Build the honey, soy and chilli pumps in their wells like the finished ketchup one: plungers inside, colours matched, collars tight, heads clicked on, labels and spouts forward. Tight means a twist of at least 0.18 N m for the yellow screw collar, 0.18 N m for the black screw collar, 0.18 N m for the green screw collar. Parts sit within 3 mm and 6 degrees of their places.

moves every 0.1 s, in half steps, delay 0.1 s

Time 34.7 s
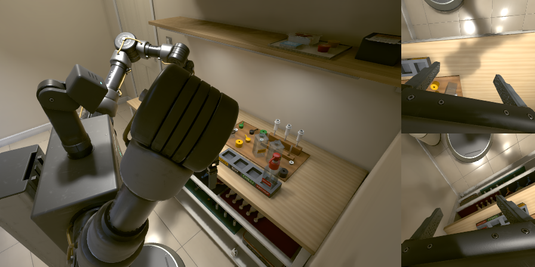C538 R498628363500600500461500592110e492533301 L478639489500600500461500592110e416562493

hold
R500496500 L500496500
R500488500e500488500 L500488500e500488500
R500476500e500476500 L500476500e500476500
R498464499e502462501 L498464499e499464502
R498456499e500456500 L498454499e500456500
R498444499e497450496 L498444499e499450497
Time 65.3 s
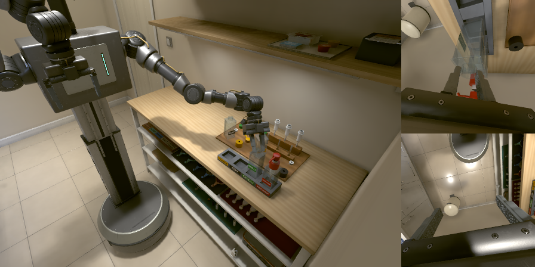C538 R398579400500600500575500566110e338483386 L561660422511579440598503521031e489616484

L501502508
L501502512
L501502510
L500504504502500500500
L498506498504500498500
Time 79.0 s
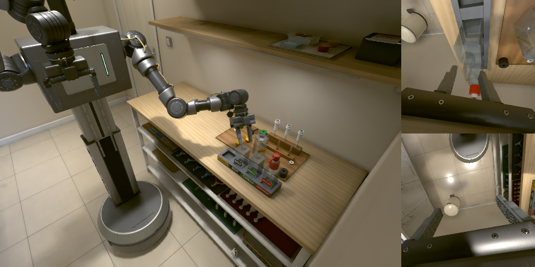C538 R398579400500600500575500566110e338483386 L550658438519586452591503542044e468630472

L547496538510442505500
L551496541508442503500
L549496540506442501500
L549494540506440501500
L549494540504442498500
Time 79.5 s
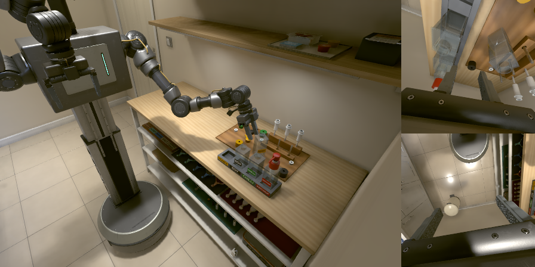C538 R398579400500600500575500566110e338483386 L562657448535589472559501580044e474633486

L548492542502442496500
L546492542503442494500
L543490540503442492500
L539492538501444490500
L535492533499444488500
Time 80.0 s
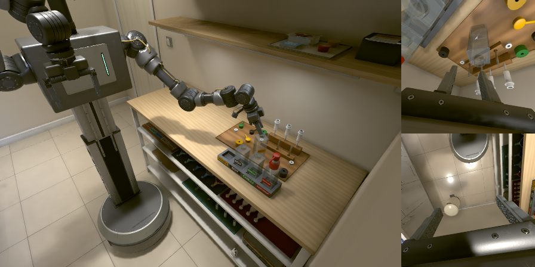C538 R398579400500600500575500566110e338483386 L573655458548588495514498599044e483630498

L526494526499448486500
L517494518497454488500
L509498511497468492500
hold
hold
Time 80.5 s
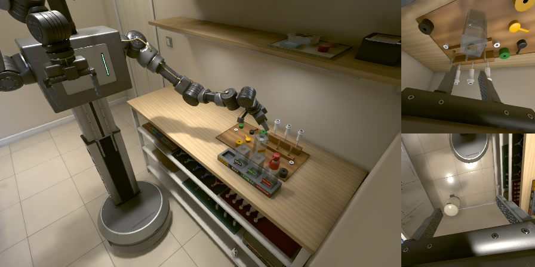C538 R398579400500600500575500566110e338483386 L578654462554583511482500598044e487626501

hold
hold
L496520500
L496540498
L496556498
L498554498500498498500
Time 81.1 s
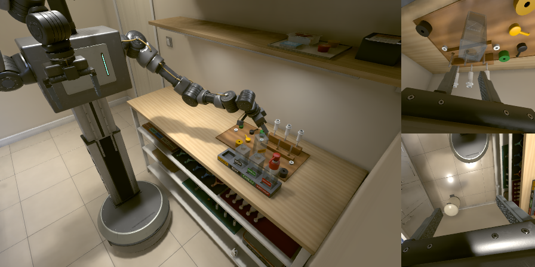C538 R398579400500600500575500566110e338483386 L577660462554583511482500598044e486627501

L498544500
L498530500
L498514500
hold
L500500500
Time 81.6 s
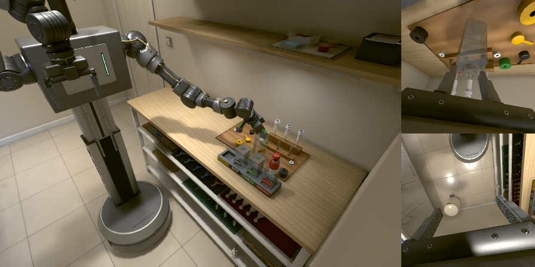C538 R398579400500600500575500566110e338483386 L577667462555583511481500598044e484629501

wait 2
L500498500500502500480
hold
L500500500500500500500
hold
L498488500500502502500
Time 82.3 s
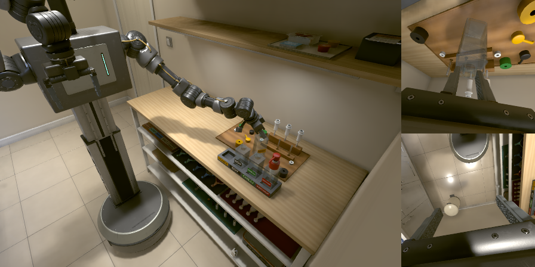C538 R398579400500600500575500566110e338483386 L577667462555583511481500598031e484629501

L494464499502508502500
L478442498502520504500
L450430498501534506500
L422438499499546506500
L408456500498552502500
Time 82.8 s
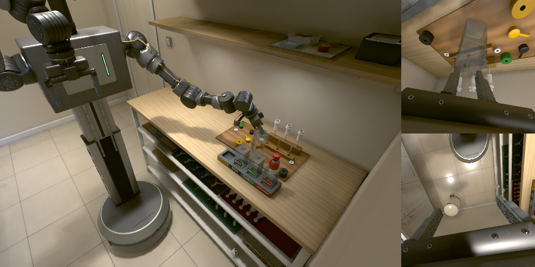C538 R398579400500600500575500566110e338483386 L573658461553585505494499600031e483631503

L401480501496554498500
L404496499496554496500
L410506496497552494500
L418508491497550494500
L429504486495546493500
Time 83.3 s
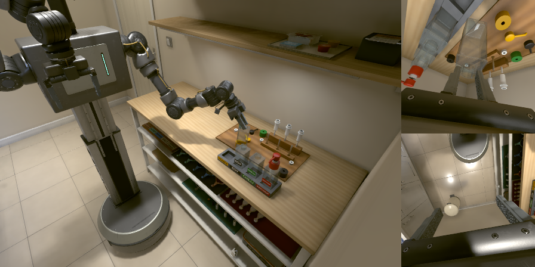C538 R398579400500600500575500566110e338483386 L548653461550583476542501591031e455648493

L438498478494546495500
L448498475494544497500
L458502472494544501500
L474514478494536501500
L485528485496524502500
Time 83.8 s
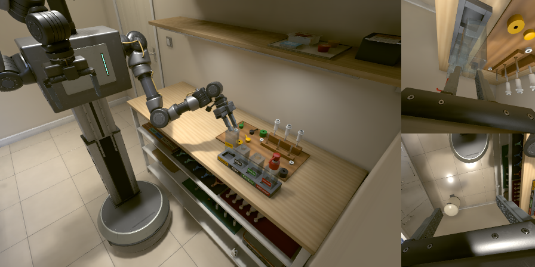C538 R398579400500600500575500566110e338483386 L535653456539580454572504569031e445641467

L494530495
L498518500500504500500
hold
hold
hold
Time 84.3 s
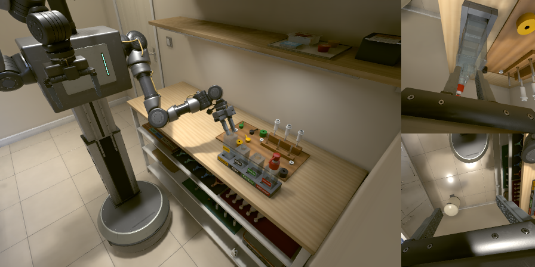C538 R398579400500600500575500566110e338483386 L534658455535579451577505563031e444640466

hold
hold
L498500500502500500500
L496500500504500496500
L494502497507498495500
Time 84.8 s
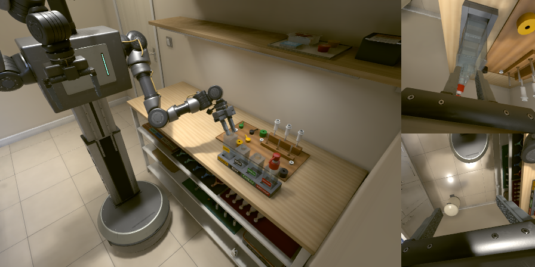C538 R398579400500600500575500566110e338483386 L534658454535580451577505563031e444640466

L494500495507498493500
L492502495507498493500
L492502495505500492500
L494504495505500494500
L496506498
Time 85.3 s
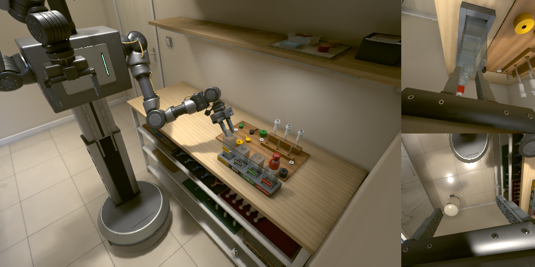C538 R398579400500600500575500566110e338483386 L533659453540580456577497564031e440645471

L496506500
L494504499
L490500499
L490500501
L492502501
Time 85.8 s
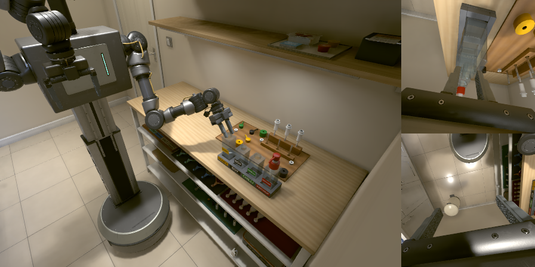C538 R398579400500600500575500566110e338483386 L531660453541580457577495564031e438646473

L498506502500500504500
L504508500499500506500
L506508501499500508500
L506506499
L506504499502500504500
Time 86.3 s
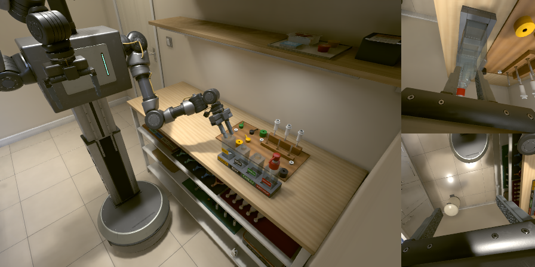C538 R398579400500600500575500566110e338483386 L532661453539581457577497564031e439646473

L504504498502500504500
L504504500500500504500
L506506501
L506510501500500502500
L504510498
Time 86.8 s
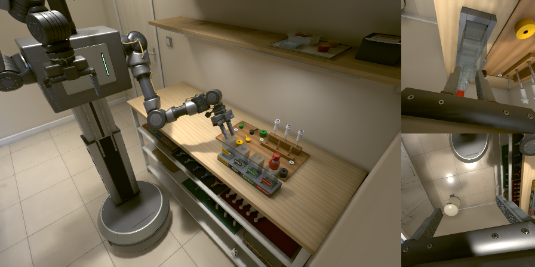C538 R398579400500600500575500566110e338483386 L533663453536582457577499564031e441645473

L502510500500500502500
L502510500
L502510500500500502500
L502508500
hold
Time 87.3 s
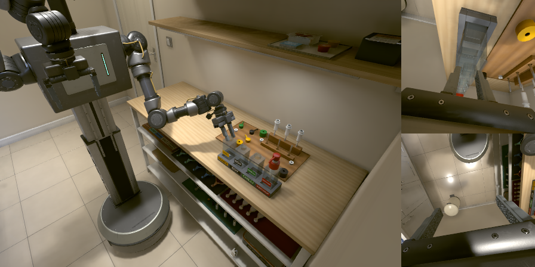C538 R398579400500600500575500566110e338483386 L534666453535583457577501564031e442646474

hold
hold
L500502500500500500513
hold
hold
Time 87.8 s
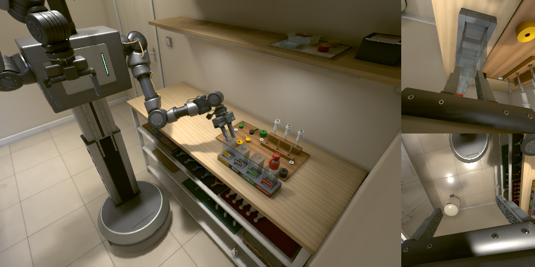C538 R398579400500600500575500566110e338483386 L534666453535583457577501564041e442646474

hold
L500494500500500500492
L500470500500498500500
L506446503500496500500
L531442511500486498500
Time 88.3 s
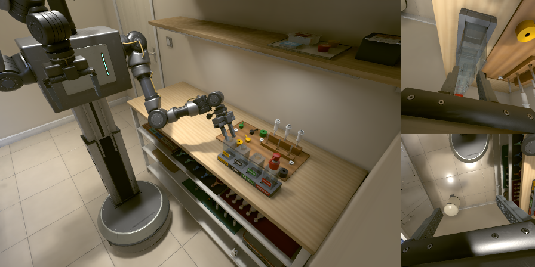C538 R398579400500600500575500566110e338483386 L534665453535583457577501564036e442645474

L560460523501474494500
L591480540501464490500
L608496552501458488500
L617502559499454486500
L619504561499452486500
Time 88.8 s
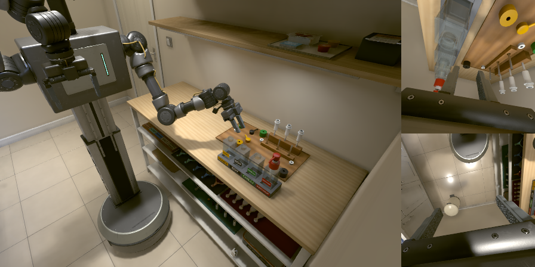C538 R398579400500600500575500566110e338483386 L550656460548581467560497580036e455646486

L619500563497450484500
L617496565496452482500
L615494566494452479500
L615492566492454477500
L614490568492456475500
